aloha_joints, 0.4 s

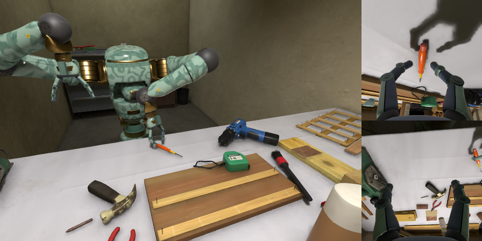R joints 124 55 -84 115 114 -107 -26, 352 -171 978, 0 0 -100, 0 100 0, 83, tips 0 -50 96, 0 49 97. L joints 118 25 -120 129 76 -76 50, 344 67 780, 25 17 -95, -57 82 0, 26, tips 0 18 97, 0 -18 97. Torso joints 230. Camera 904 -37 1133, -86 29 -43, 32 95 1
[2.054, 0.438, -2.096, 2.257, 1.327, -1.324, 0.869, 0.31, 0.000, 0.018, 0.097, 0.000, -0.018, 0.097, 2.164, 0.951, -1.475, 2.000, 1.993, -1.860, -0.448, 1.00, 0.000, -0.050, 0.096, 0.000, 0.049, 0.097, 0.230]

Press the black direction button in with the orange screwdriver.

[2.010, 0.440, -2.129, 2.229, 1.267, -1.303, 0.865, 0.31, 0.000, 0.018, 0.097, 0.000, -0.018, 0.096, 2.165, 0.951, -1.474, 2.000, 1.993, -1.860, -0.448, 1.00, 0.000, -0.049, 0.096, 0.000, 0.049, 0.097, 0.230]
